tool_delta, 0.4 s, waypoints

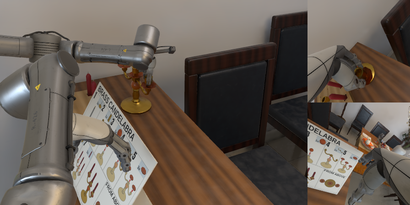R -115 518 572, 1 100 0, 97 -1 25, 104, tips 9 -10 133, 25 112 135, 7 113 135, -11 113 131. L -5 628 1175, 1 100 0, 10 0 -99, 30, tips 14 -26 134, 26 -71 136, 7 -72 136, -11 -43 71. Base. Camera 806, 1 53 85, 100 -2 0

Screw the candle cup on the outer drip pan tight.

R500499500 L499500499500499513480t501487497i499505499m500506498r500500497
